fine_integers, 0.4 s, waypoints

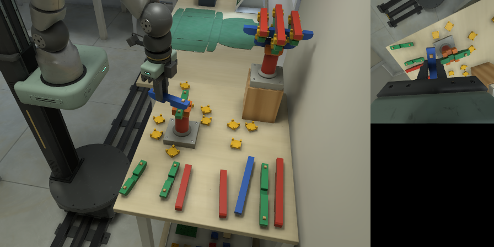R 465 -164 981, 1 1 -100, 29 96 1, 19. Base. Camera 663 -810 1524, -14 70 -70, 98 20 1
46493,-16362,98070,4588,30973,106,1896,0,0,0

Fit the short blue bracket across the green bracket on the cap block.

48836,-10589,97177,-29,31409,28,0,0,1,0
